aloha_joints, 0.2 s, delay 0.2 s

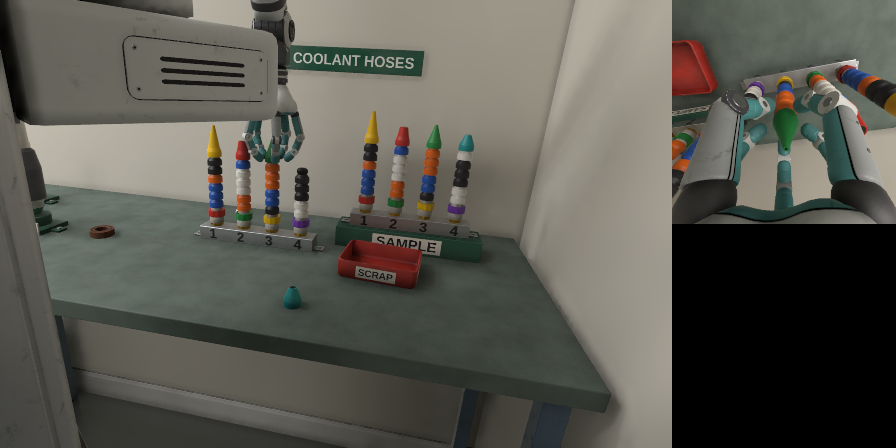R joints -36 35 112 0 33 -23, 455 292 1074, 0 0 -100, 51 86 0, 46, tips 0 -31 147, 29 -10 146, 18 25 146, -18 25 147, -29 -10 146. Torso joints 911. Base. Camera -85 -428 1231, 68 65 -33, 70 -71 6
[-0.634, 0.612, 1.954, -0.001, 0.571, -0.402, 0.29, 0.000, -0.031, 0.147, 0.029, -0.010, 0.146, 0.018, 0.025, 0.146, -0.018, 0.025, 0.147, -0.029, -0.010, 0.146, 0.911, 0.000, 0.000, 0.000]

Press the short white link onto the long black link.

[-0.640, 0.551, 1.952, -0.001, 0.633, -0.396, 0.22, 0.000, -0.024, 0.144, 0.020, -0.006, 0.143, 0.013, 0.017, 0.143, -0.012, 0.017, 0.143, -0.021, -0.007, 0.143, 0.911, 0.000, 0.000, 0.000]
